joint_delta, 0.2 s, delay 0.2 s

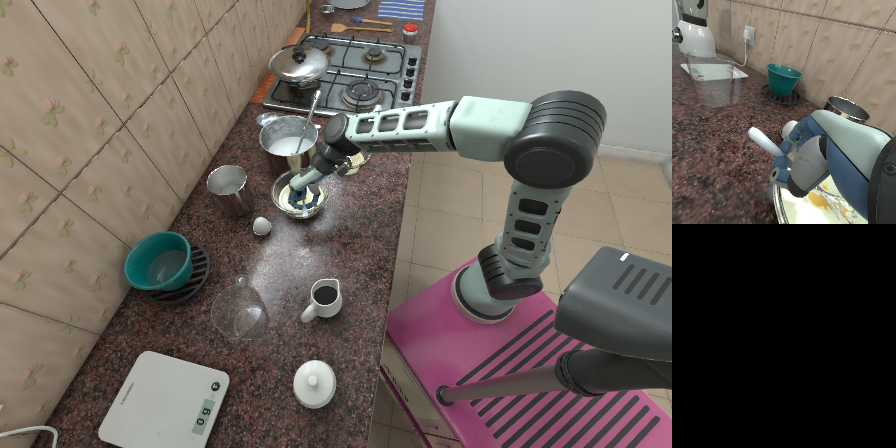R joints -60 13 -34 110 67 57 -69, 656 343 91, -36 26 -89, 40 91 10, 1, tips 15 28 90, 16 46 92, 5 38 53, -9 36 47, -18 35 43. Camera 219 500 742, 46 -27 -85, -52 -86 -1

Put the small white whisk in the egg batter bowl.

R507510505507512498479499t501506497i501495497m500500500r500500500l500500500
